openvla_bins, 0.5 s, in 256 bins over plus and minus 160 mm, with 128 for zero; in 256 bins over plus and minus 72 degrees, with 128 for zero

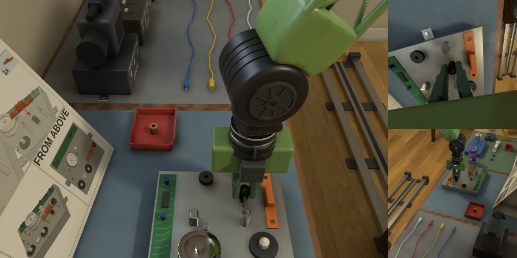R 83 110 580, 2 71 71, 100 1 -3, 16. Base. Camera 540, -1 -70 -71

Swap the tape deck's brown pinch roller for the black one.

128 130 130 128 128 128 68 128 128 128
